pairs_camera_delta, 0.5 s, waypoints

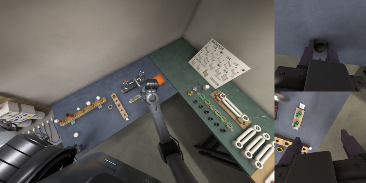R 82 39 750, 0 36 93, 93 35 -14, 94. L -471 490 809, 0 36 93, 85 -50 19, 31. Base. Head 22 69. Camera 945, 0 -36 -93

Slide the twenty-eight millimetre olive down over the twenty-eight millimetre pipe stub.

R: position x=+0 y=+0 z=+0 | L: position x=-11 y=-38 z=-23 grip=-31 | base forward=+0 left=+0 turn_left=+0.0 | head pan=+0.1 tilt=+0.0
